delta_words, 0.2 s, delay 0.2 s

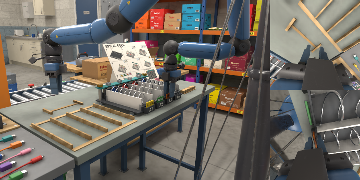R 172 319 1071, 0 100 0, -77 0 63, 20. L -338 269 946, 0 100 -1, -7 -1 -100, 33. Base. Camera 1219, 0 27 96, 100 -1 0

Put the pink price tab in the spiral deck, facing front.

R right 1 up 22 tipaway 0 L right 0 B500500500
